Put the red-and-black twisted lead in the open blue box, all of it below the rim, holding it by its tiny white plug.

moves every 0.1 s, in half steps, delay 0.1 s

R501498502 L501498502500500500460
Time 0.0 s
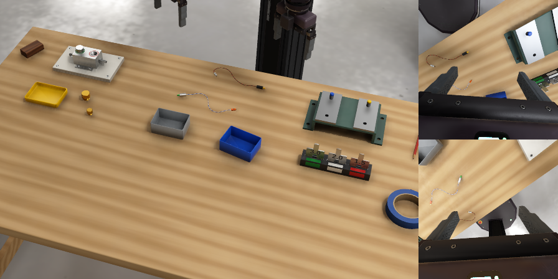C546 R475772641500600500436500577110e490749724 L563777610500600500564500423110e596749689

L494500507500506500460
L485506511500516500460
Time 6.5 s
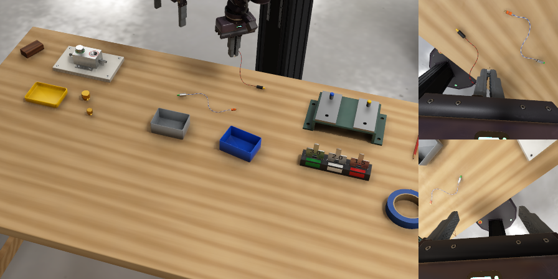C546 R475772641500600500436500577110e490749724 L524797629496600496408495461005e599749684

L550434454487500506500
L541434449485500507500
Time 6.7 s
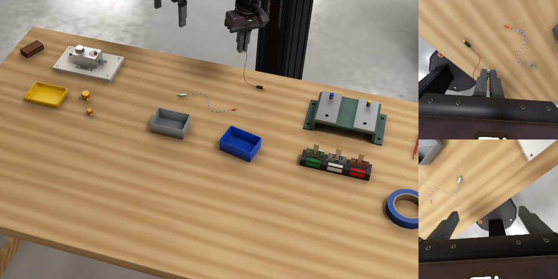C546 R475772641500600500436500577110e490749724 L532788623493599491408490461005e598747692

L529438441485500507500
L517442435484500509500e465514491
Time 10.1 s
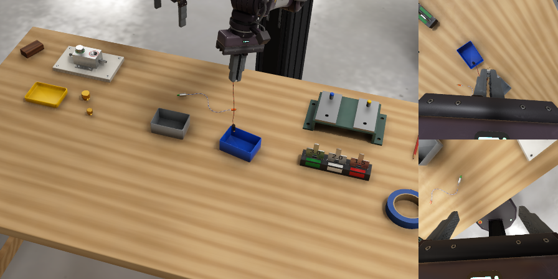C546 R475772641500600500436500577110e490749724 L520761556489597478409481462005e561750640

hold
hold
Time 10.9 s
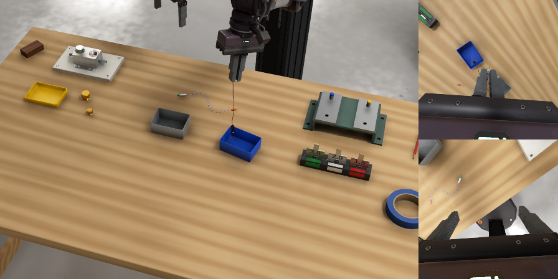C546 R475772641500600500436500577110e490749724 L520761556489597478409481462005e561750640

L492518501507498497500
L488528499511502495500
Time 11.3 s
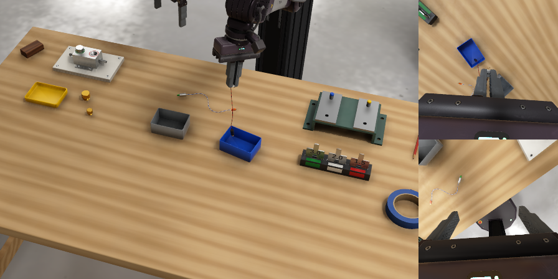C546 R475772641500600500436500577110e490749724 L518768555492599487409488461005e559748637

L500540491514510492500
L515532489510516493500
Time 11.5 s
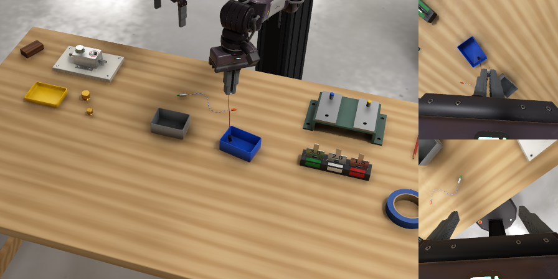C546 R475772641500600500436500577110e490749724 L517771554495600491407492463005e559748636

L526526490506518495500
L537520490505518496500
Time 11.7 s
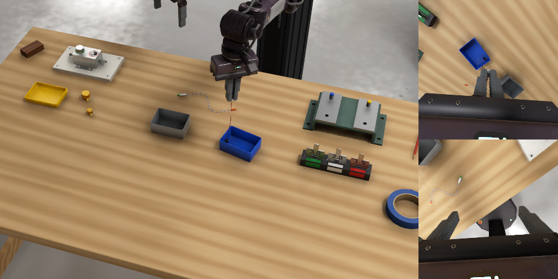C546 R475772641500600500436500577110e490749724 L519775552497600495405496469005e558747634

L542518490503514497500
L538520492503502497500
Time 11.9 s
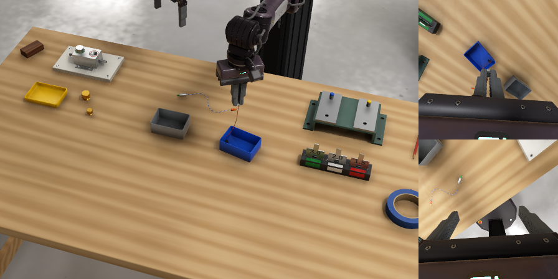C546 R475772641500600500436500577110e490749724 L524777551498600497403498475005e558746633

L533526496504490498500
L525532502502478499500
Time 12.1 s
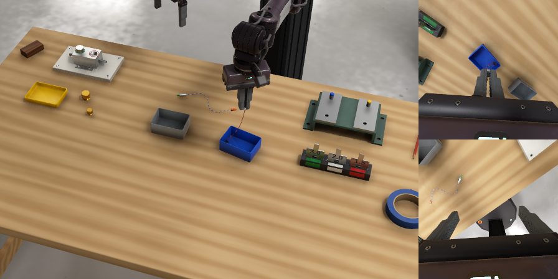C546 R475772641500600500436500577110e490749724 L528780550499600499403499474005e560746633

L515536509502468499500
L509536516502464499500
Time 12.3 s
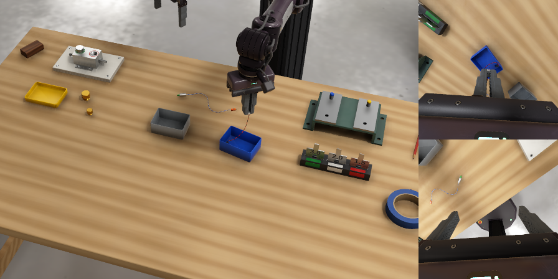C546 R475772641500600500436500577110e490749724 L530784550500600500406499465005e561747633

L503534521500466500500
L496528526500472500500
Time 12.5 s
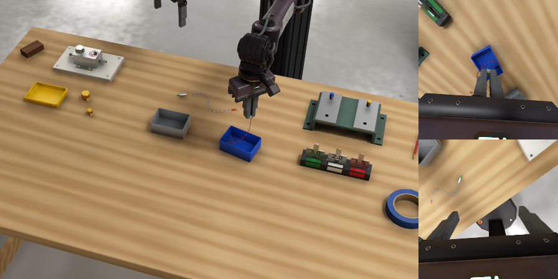C546 R475772641500600500436500577110e490749724 L531789551500600500412500452005e562748635

L494520527500478500500
L497512523500484500500
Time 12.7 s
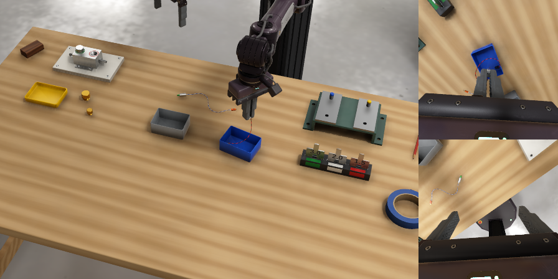C546 R475772641500600500436500577110e490749724 L530792554500600500417500444005e563749637

L497506517500490500500
L498502510
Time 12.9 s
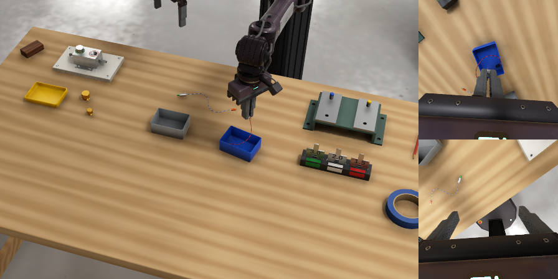C546 R475772641500600500436500577110e490749724 L530793556500600500421500439005e564750639

L500500504
hold
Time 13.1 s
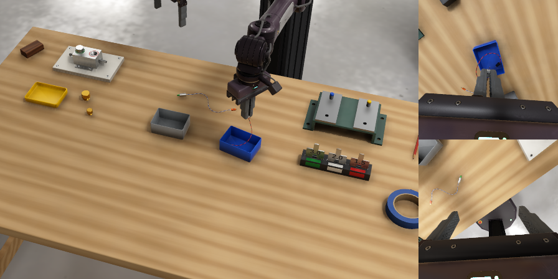C546 R475772641500600500436500577110e490749724 L530793557500600500421500438005e564750640

hold
hold
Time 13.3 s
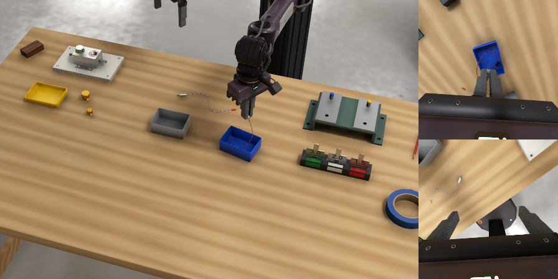C546 R475772641500600500436500577110e490749724 L530794556500600500421500438005e564750640

hold
hold
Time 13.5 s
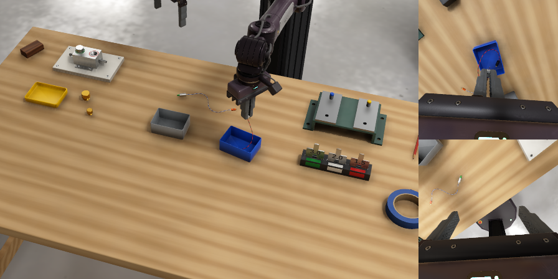C546 R475772641500600500436500577110e490749724 L530794556500600500421500438005e564750640

hold
hold
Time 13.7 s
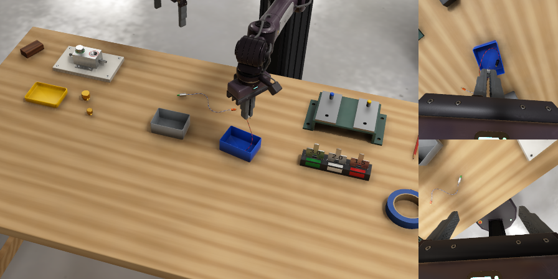C546 R475772641500600500436500577110e490749724 L530793556500600500421500439005e564750640

hold
hold
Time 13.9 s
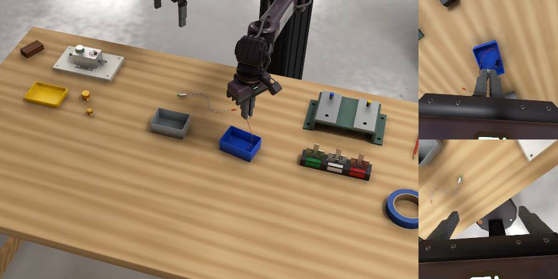C546 R475772641500600500436500577110e490749724 L530793556500600500421500439005e564750640

hold
hold
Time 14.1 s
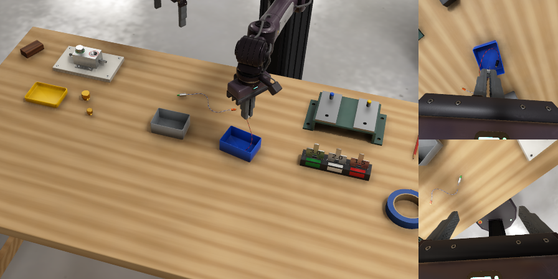C546 R475772641500600500436500577110e490749724 L530793556500600500421500439005e564750640

hold
hold
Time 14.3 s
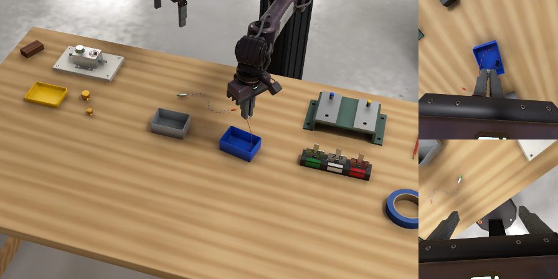C546 R475772641500600500436500577110e490749724 L530793556500600500421500439005e564750640

hold
hold
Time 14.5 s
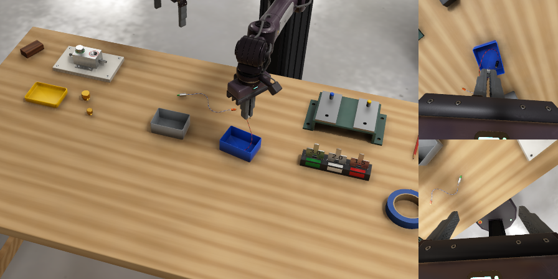C546 R475772641500600500436500577110e490749724 L530793556500600500421500439005e564750640

hold
hold
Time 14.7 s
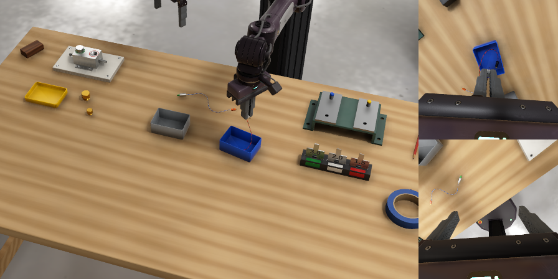C546 R475772641500600500436500577110e490749724 L530793556500600500421500439005e564750640

hold
hold
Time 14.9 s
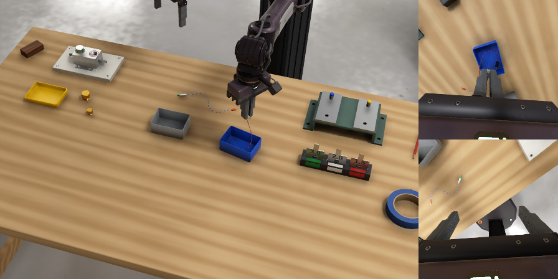C546 R475772641500600500436500577110e490749724 L530793556500600500421500439005e564750640

hold
L498504501498496501500
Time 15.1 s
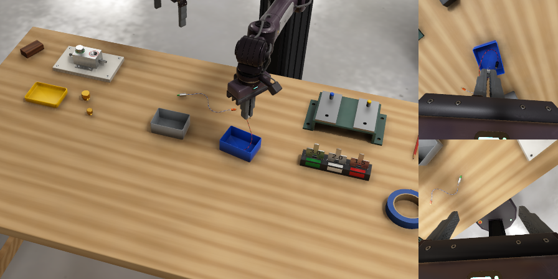C546 R475772641500600500436500577110e490749724 L530793556500600500421500439005e564750640

L497512497497492499500
L494524496499490498500
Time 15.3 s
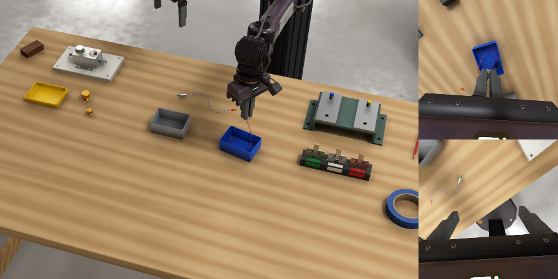C546 R475772641500600500436500577110e490749724 L529795556500600500423500436005e564750639

L493530494500488500500
L492534497498488501500
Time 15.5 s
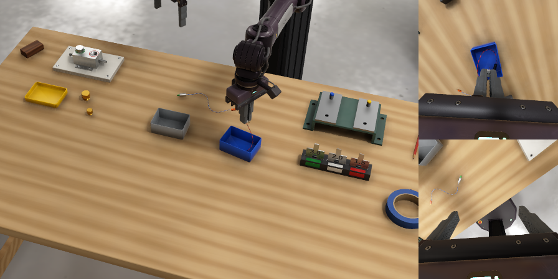C546 R475772641500600500436500577110e490749724 L529798555500600500425500434005e564750639

L496536500498488501500
L498534505500490500500
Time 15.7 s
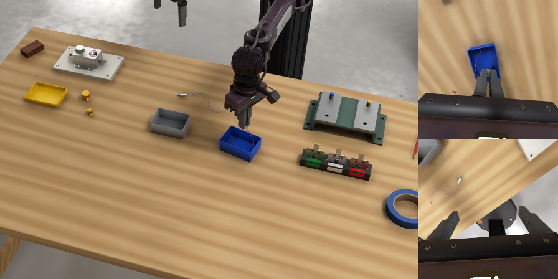C546 R475772641500600500436500577110e490749724 L528802555500600499428500430005e564750639

L501530508500492500500
L502528510498494501500
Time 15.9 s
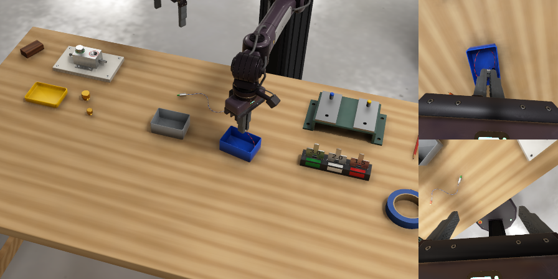C546 R475772641500600500436500577110e490749724 L528806555500600500431500428005e563750639

L504526509
L503524507500496500500
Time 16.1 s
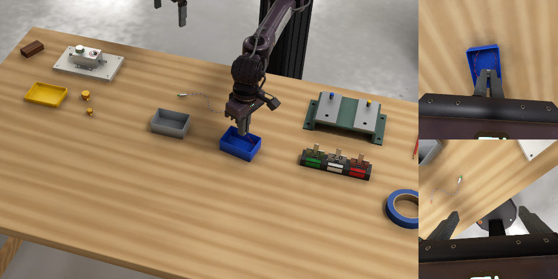C546 R475772641500600500436500577110e490749724 L528809556500600499433499426005e564750640

L500524504500494500500
L497524503500492500500
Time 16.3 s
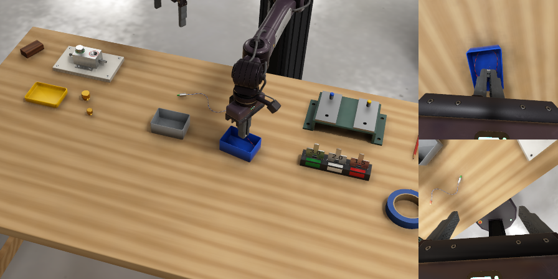C546 R475772641500600500436500577110e490749724 L528812556500600499434500425005e564750640

L496522502500490500500
L496524502500484500500
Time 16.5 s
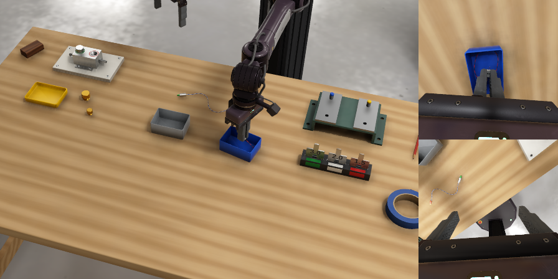C546 R475772641500600500436500577110e490749724 L528815556500600500436500423005e563750640

L496526502498478501500
L497524503498476501500
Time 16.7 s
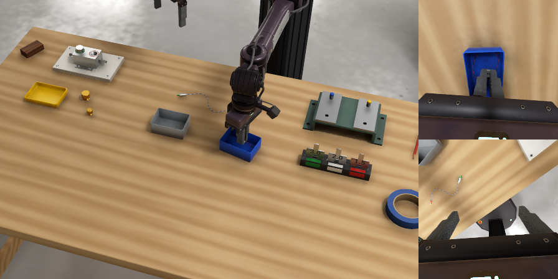C546 R475772641500600500436500577110e490749724 L527818556500600500442500419005e562750639

L498520505500476500500
L498516505500482500500
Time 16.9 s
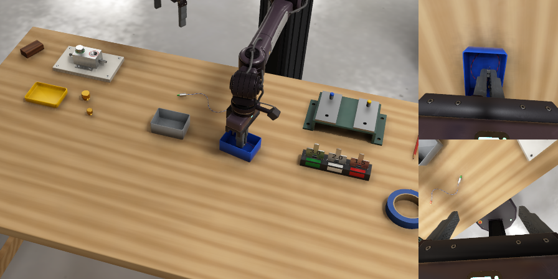C546 R475772641500600500436500577110e490749724 L527821556500600499450499413005e562750639

L498510505500488500500
L500504504500492500500
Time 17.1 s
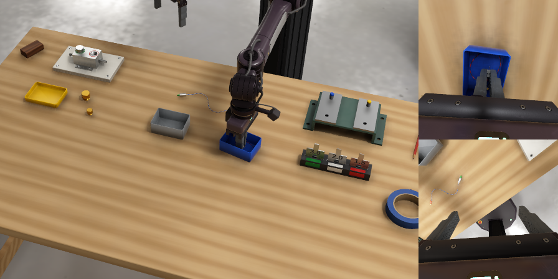C546 R475772641500600500436500577110e490749724 L527823556500600500455500411005e561749639

hold
hold
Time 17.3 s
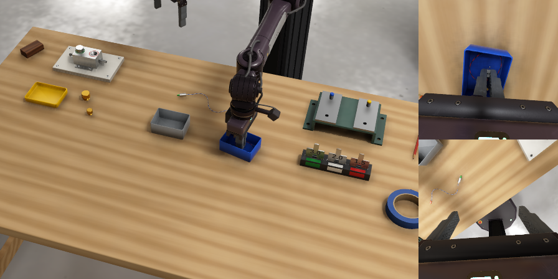C546 R475772641500600500436500577110e490749724 L527824556500600500458500409005e560749639

hold
hold
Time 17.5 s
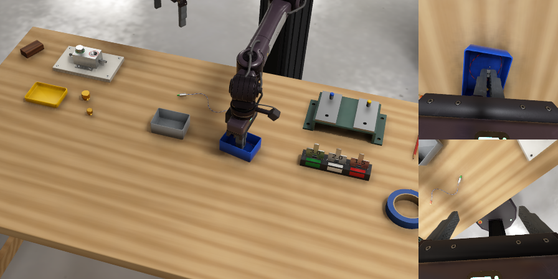C546 R475772641500600500436500577110e490749724 L527823556500600500458500409005e560749639

hold
hold
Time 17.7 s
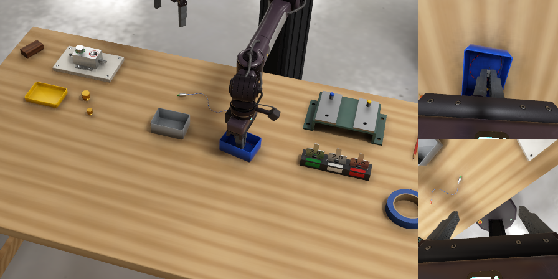C546 R475772641500600500436500577110e490749724 L527823556500600500458500409005e560749639

hold
hold
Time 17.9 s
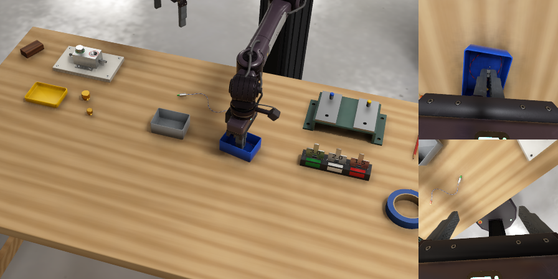C546 R475772641500600500436500577110e490749724 L527823556500600500458500409005e560749639

hold
L499498503500500500511
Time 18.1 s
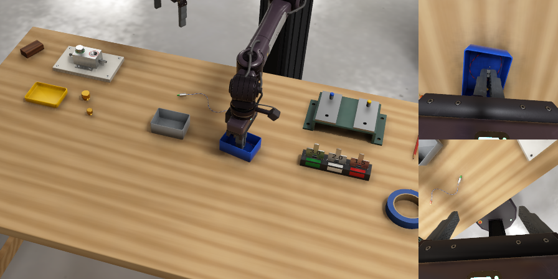C546 R475772641500600500436500577110e490749724 L527823556500600500458500409005e560749639

hold
L501496502
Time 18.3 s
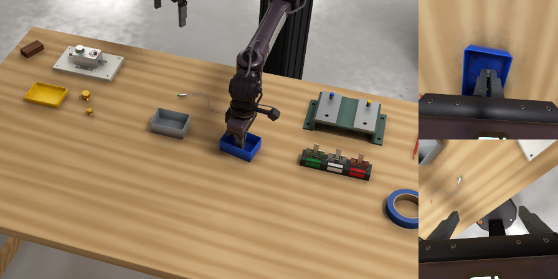C546 R475772641500600500436500577110e490749724 L527824556500600500458500409005e560749639

hold
hold
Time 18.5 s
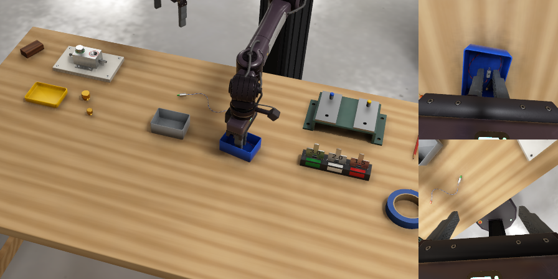C546 R475772641500600500436500577110e490749724 L527823556500600500458500409016e560749639

L500488504
L500476504
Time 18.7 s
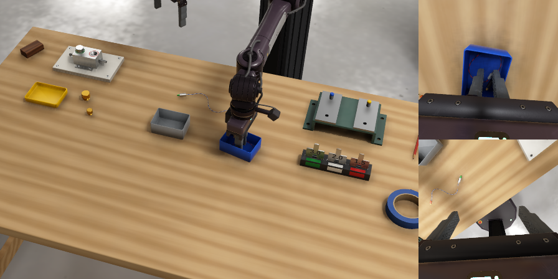C546 R475772641500600500436500577110e490749724 L527823556500600500458500409016e561749639

L499460503
L502448504
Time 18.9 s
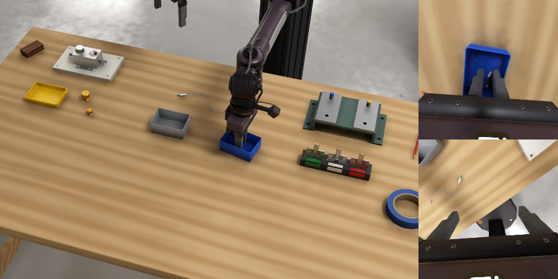C546 R475772641500600500436500577110e490749724 L527819556500600500458500409016e561750639

L502434504
L502422504
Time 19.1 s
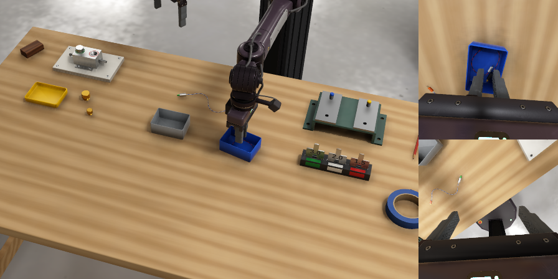C546 R475772641500600500436500577110e490749724 L527814557500600500458500409016e562750640

L501414502
L502414504
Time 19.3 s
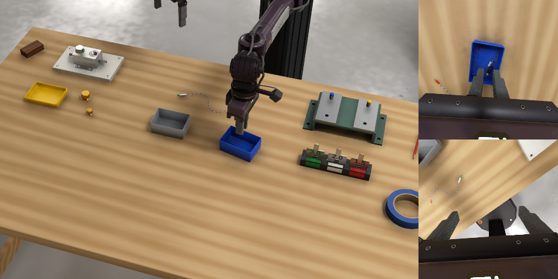C546 R475772641500600500436500577110e490749724 L527805556500600500458499409016e563750640

L502430504500500500500
L501450502
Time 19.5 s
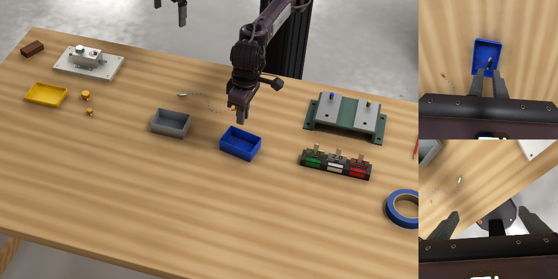C546 R475772641500600500436500577110e490749724 L527796556500600499458499409016e564750639

L499472503
hold
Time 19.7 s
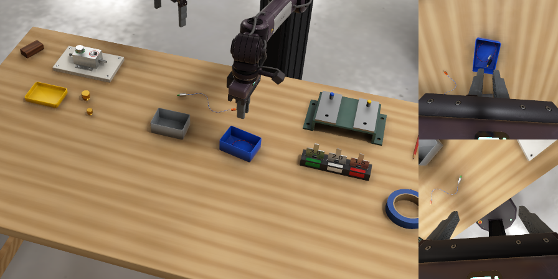C546 R475772641500600500436500577110e490749724 L527791556500600499458499409016e564750638

hold
hold
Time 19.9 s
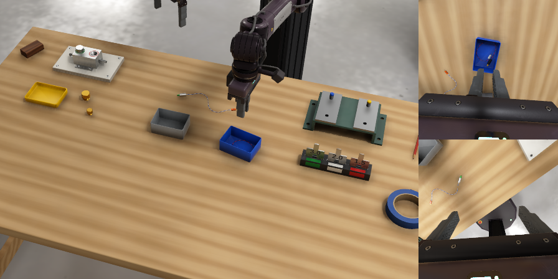C546 R475772641500600500436500577110e490749724 L527791556500600500458500409016e564750638

hold
hold
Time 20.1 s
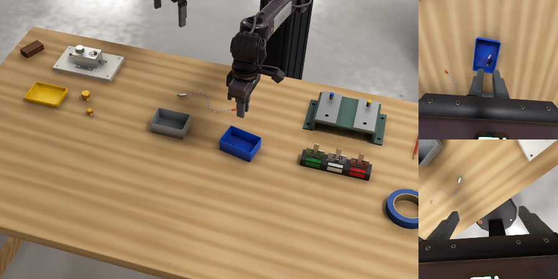C546 R475772641500600500436500577110e490749724 L527791556500600500458500409016e564750638

hold
hold
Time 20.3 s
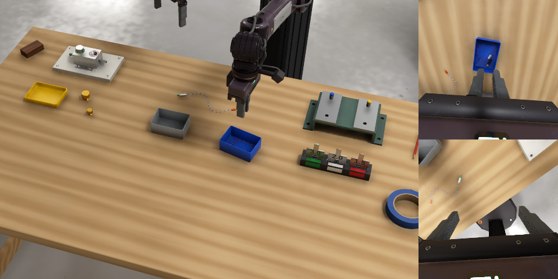C546 R475772641500600500436500577110e490749724 L527791556500600500458500409016e564750638

hold
hold
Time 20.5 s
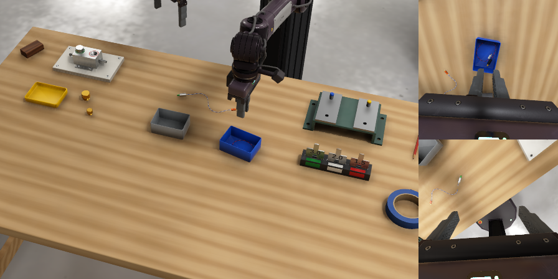C546 R475772641500600500436500577110e490749724 L527791556500600500458500409016e564750638

done
